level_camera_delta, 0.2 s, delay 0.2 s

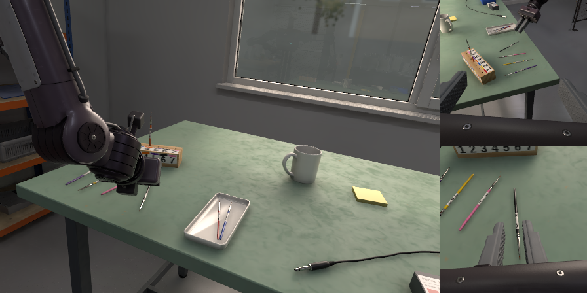R -150 306 591, -3 59 80, 100 1 3, 21. L -562 105 960, 73 33 -60, -66 13 -74, 110. Camera 380, 3 34 94, 100 -9 0

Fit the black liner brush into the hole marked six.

R502510493495500499500 L500500500
